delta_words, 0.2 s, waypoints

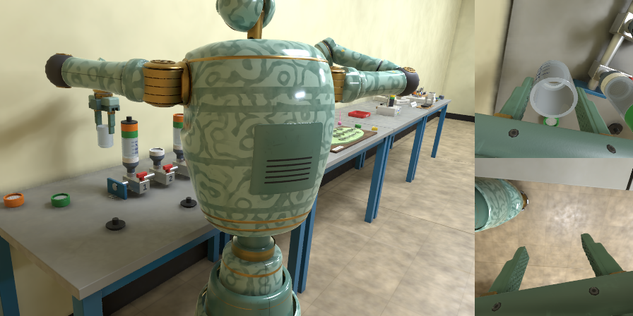R 323 224 1387, 0 100 0, 34 0 94, 73. L -465 334 1321, 0 100 0, 85 0 -52, 55. Base. Camera 542, 2 30 95, 100 -5 0

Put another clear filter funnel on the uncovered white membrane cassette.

R right 0 L right 59 up 24 away 15 tipaway 0 close 3 B500500500
